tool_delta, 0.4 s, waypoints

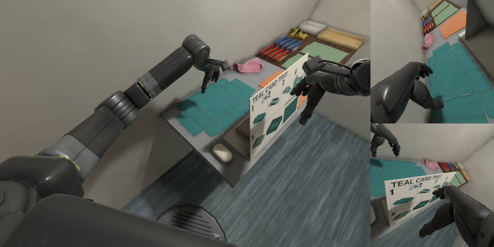R 334 325 309, 0 100 0, 24 0 97, 96, tips 15 -12 123, 21 106 124, 4 106 125, -13 107 122, -28 104 102. L 106 436 543, 0 100 0, -60 0 -80, 83, tips 15 2 124, 21 -96 125, 4 -96 125, -12 -97 122, -27 -93 108. Base. Head 14 52. Camera 1411, 0 80 60, 100 1 0

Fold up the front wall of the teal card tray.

R505472532489514484500t500505502i500495501m500497500r500496500l500497501 L495481544500500502501t500500500i500499500m500500500r500500500l499497498 B500500500
